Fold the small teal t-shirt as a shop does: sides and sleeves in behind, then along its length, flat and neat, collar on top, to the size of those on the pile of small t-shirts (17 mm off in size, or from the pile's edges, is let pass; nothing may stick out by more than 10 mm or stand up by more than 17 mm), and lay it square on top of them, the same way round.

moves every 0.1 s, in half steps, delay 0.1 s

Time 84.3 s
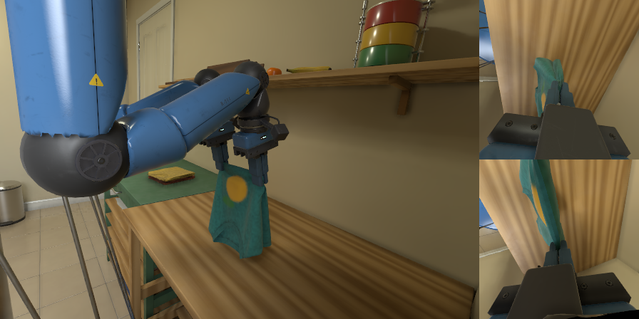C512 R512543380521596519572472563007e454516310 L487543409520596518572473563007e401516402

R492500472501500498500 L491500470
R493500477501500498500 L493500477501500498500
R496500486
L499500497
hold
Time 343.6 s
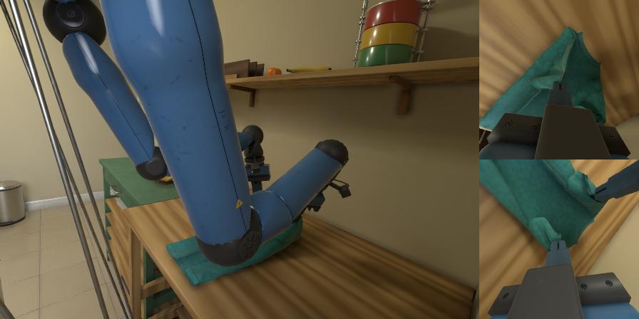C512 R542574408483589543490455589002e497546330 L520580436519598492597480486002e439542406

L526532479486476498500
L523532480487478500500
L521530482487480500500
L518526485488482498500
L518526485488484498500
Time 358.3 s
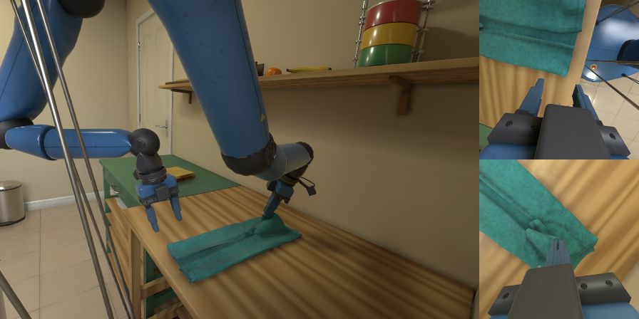C512 R527584430470593519500480598002e502517353 L453583396524597508426524438056e359522386

hold
hold
hold
R510486489495486496500
R519474479492474493500
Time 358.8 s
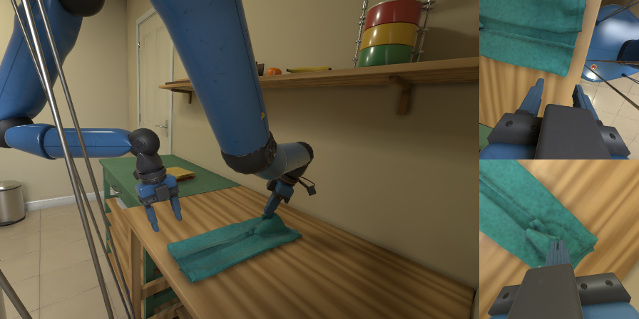C512 R528583429470594516496482598002e503517353 L453583396524597508426524438056e359522386

R522470478492472493500
R520472477491472495500
R519474479490470497500
R517476480490470497500
R517480480492472498500
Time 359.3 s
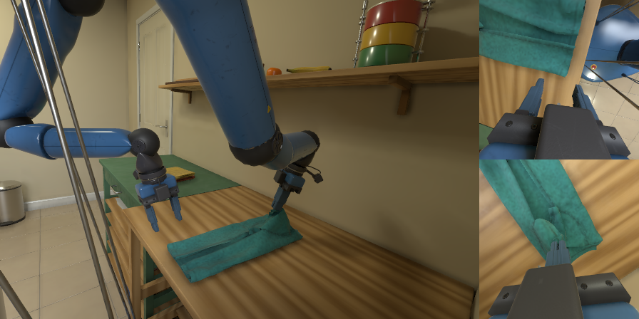C512 R533575423472596500468490594002e506513357 L453583396524597508426524438056e359522386

R516482482494474500500
R514482482494474500500
R514484483494474500500
R513486485494474500500
R513486485493476502500
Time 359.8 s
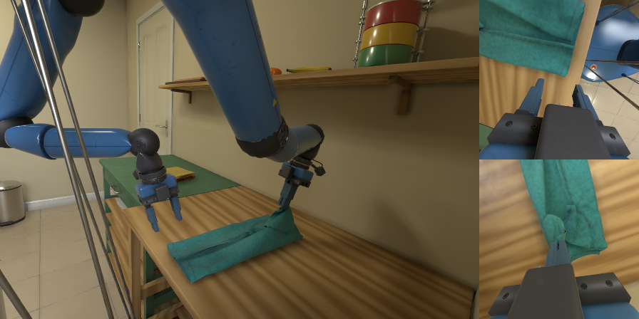C512 R537571419474596488445496584002e508510360 L453583396524597508426524438056e359522386

R513486487495476503500
R511488487495476503500
R509492486495478503500
R509492490497480503500
R506496494497486503500
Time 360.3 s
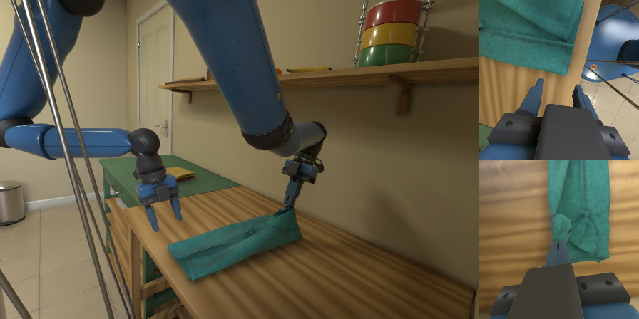C512 R540568415475594478429497570002e511506362 L453583396524597508426524438056e359522386

hold
R500498500500500500500
hold
hold
hold
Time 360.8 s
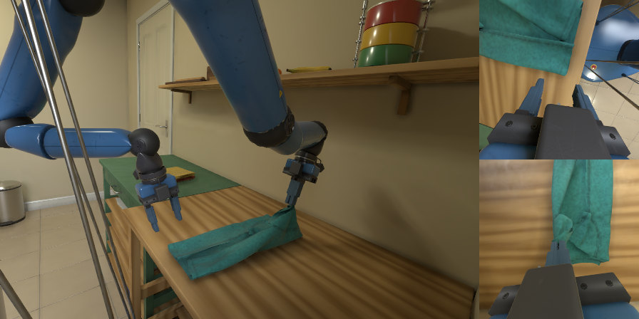C512 R541568415475594477427497568002e511506363 L453583396524597508426524438056e359522386

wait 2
R511514485501506492500 L512496508498490499500
R523526470502512486500 L524492516494478498497
R527530463502514486500 L530492518492474499500
R528530465502514486500 L532494519492476499500
R526532466501512485500 L532496519492476499500
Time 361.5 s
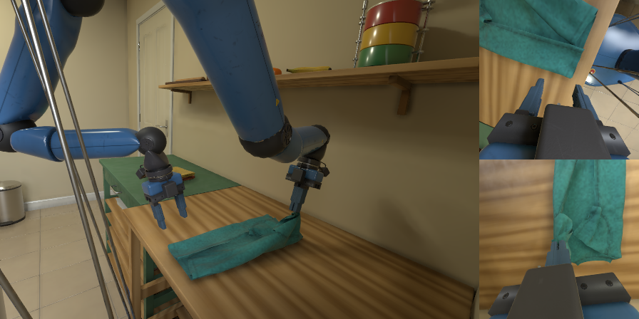C512 R545573409482596480433503574002e509512355 L458581399524597507436521426053e366526383

R525530470501510485500 L530496518491476501497
R525528470502510486500 L527496519491476501500
R523530470502510486500 L530496518492476499500
R520530471502508488500 L530496516492476499500
R520530471501508490500 L530496516491476501497
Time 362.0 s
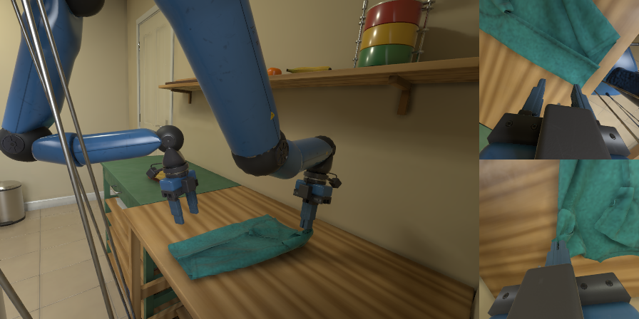C512 R552582401492598483442509581002e506518348 L466580404523597504455514412050e377530382

R521532473501508490500 L530498516493476502500
R521532475501506490500 L530498516493476502500
R519532475501506492500 L530498516492478499500
R516530476501506492500 L529498514492478499497
R516528478501504490500 L529498514493476502500
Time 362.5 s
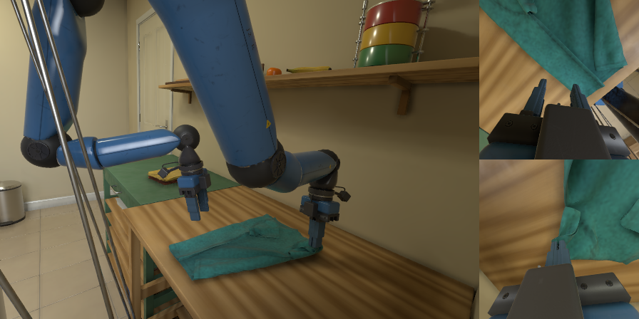C512 R558591393500599485448513585002e505521343 L475580409521598501476506403044e388532384

R516526478501504490500 L529498514493476502500
R516524478501506490500 L529500514493478502500
R513524479502506488500 L531500514493478502496
R512520483504504489500 L531500514493478502500
R511512487503502490507 L530500512493478502500
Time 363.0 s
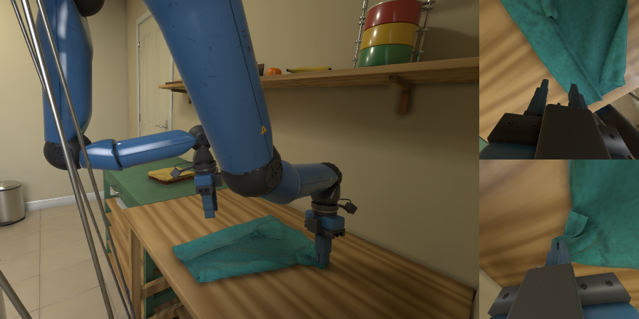C512 R562598387509599486454517587003e503524338 L483580413519598499498499400040e398533387

R508506490 L530500512493478502500
R504502493501502498519 L532500512493478502497
R504500495 L532502512493478502500
R504498495500500500511 L532504511493480502500
R504490493501500503500 L533504509493480502500
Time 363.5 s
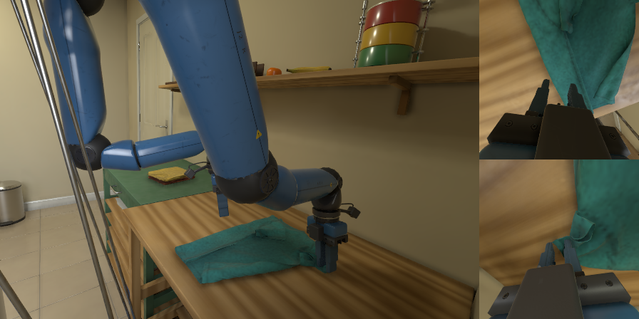C512 R564599385512598487456517588026e502524337 L492580416518598496520493402037e409533391

R505480491505504504500 L531502508495478503497
R505472491507508504500 L531504508495478503500
R502470492508508507505 L531506508493480502500
R500472494509508505500 L533506509493480502500
R497476497507510504503 L534506507495478503497
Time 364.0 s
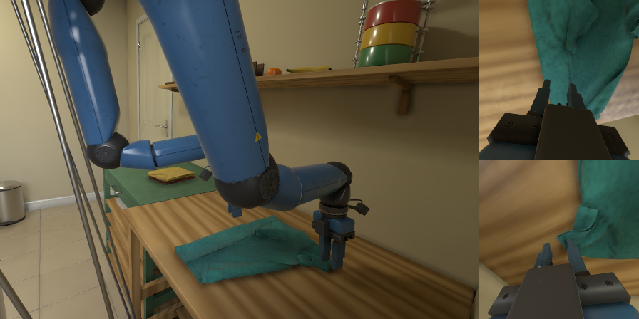C512 R565593383507599492460510591031e502526333 L501582419516598493539487409034e418532395

R493478496508512502500 L532506506495480503500
R491478495508514502503 L532506506495480503500
R489480494508514501500 L534506507493480502500
R489482496510516501503 L534508505493480502497
R485484495510518501500 L532508504494480504500
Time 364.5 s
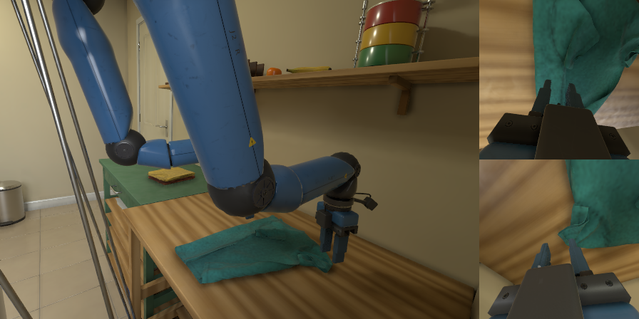C512 R562587382505600500471502596040e499528329 L510584421515598491557484419028e428529398

R484484497509516499500 L530508504494482504500
R490492497504510499500 L520504502497488501500
L506500502
hold
hold
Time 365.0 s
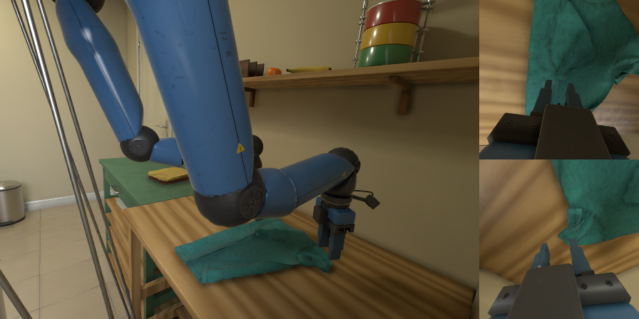C512 R560585381505600504481497598040e496529327 L516586421514598489566483427028e432528400

R499500502500514500500 L504506493504500506500
R499502504501528503497 L511512487510500509500
R501504504501532504500 L515512486511500510500
R501506503499532504500 L513514485511500510500
R501506504499532502500 L511516487509500511500
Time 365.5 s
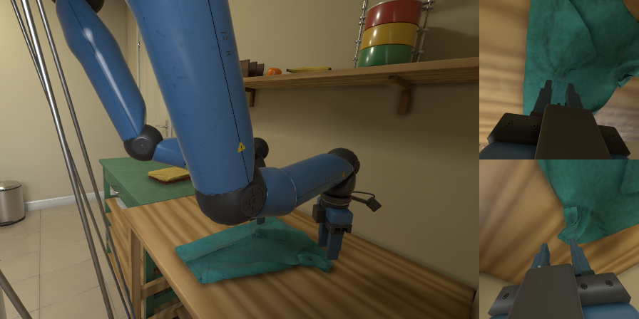C512 R560585382504600503501496600040e497528328 L518588419507600496567492426028e437526399

R499506504499532502500 L508514490510500509500
R499508504499530502500 L506514494508500509500
R499510504499528502500 L504516495506500508500
R499512502501528503500 L504518495506500506500
R501512503501526503497 L503518497506500506500
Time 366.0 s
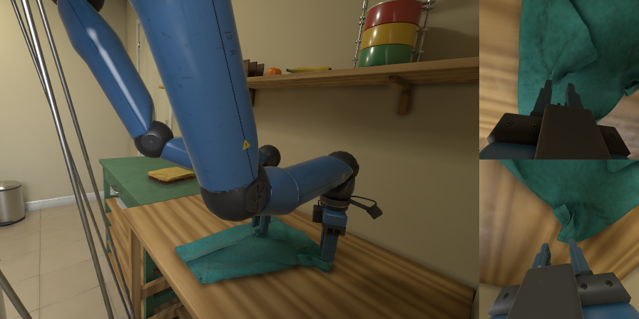C512 R560588383503600502530497595037e498528329 L520593417498600504567504426028e444523397

R501514503499526502500 L501520498506500506500
R499514502499526502500 L503520497504500506500
R499514502500526500500 L503520499504500506500
R499514502500524500500 L500520500503500505500
R499516502499522502500 L500512500501500503500
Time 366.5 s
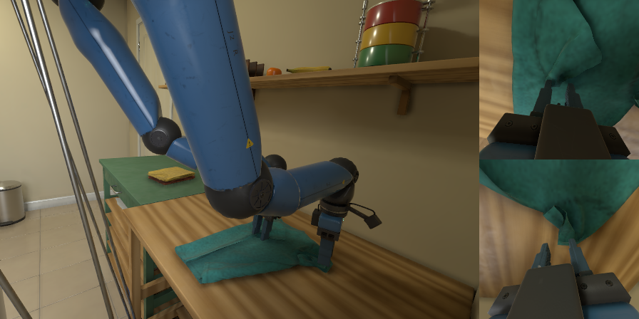C512 R560592384502600501553498585037e499527330 L520599416492599509566512426028e449520397

R499518502499522502500 L498504499502500501493
R499522502497522501500
R499524502497522501500 L498500499500500500490
R500526500500520500500 L497500501
R500524500500518500493 L496498505500500500491
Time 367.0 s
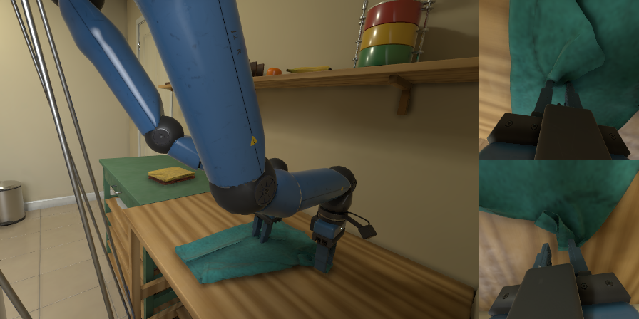C512 R560598384500600500570500572034e501526332 L520600416491599509566513426018e449520397

R500516500 L494498506
R500504500500504500493 L494498506500500500495
R502502501 L494500506500500500495
R503502503499500502492 L496500507
R505502504 L496500505
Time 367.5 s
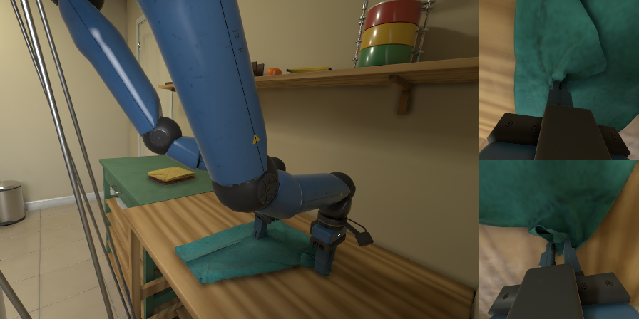C512 R561601384500600500575500567014e502526333 L519600418492599509566513426003e448521398

R505502504500498500495 L497498503
R506502506 L501490498
R504502506500500500495 L504484495
R506502506 L506486494501500503500
R506502506 L506492494
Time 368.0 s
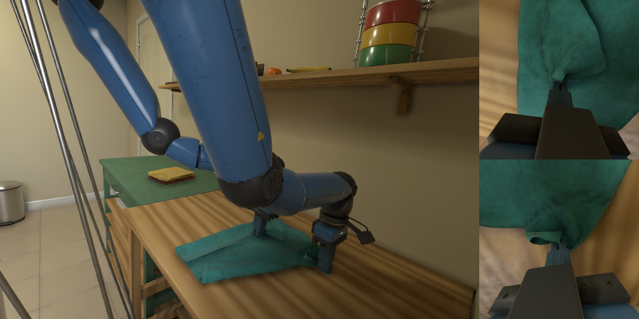C512 R562601386500600500574500567002e504524335 L519597417491599510566513426003e448521397

R505502504 L508498490503500503500
L508504488505500504500
R502502501 L511510487506500506500
L510512489508500507500
L507508492
